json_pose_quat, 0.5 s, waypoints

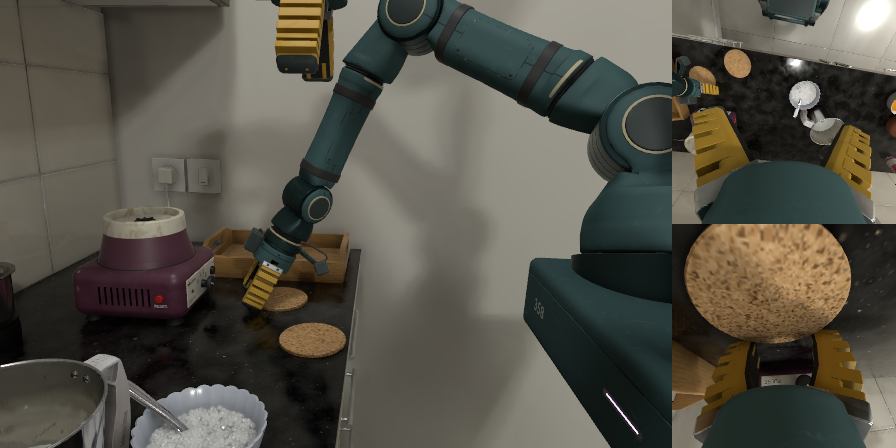R 610 -306 16, 48 13 -87, -26 97 0, 55. L 465 0 370, 0 0 -100, 0 100 0, 87. Camera 396 463 343, 8 -97 -24, -100 -9 2
{"right": {"position": [0.610, -0.306, 0.016], "rotation": [0.257, -0.127, 0.957, 0.034], "gripper": 0.055}, "left": {"position": [0.465, 0.000, 0.370], "rotation": [0.000, 0.000, 1.000, 0.000], "gripper": 0.087}}

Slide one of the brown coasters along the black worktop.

{"right": {"position": [0.528, -0.306, 0.016], "rotation": [0.256, -0.126, 0.958, 0.033], "gripper": 0.054}, "left": {"position": [0.465, 0.000, 0.369]}}
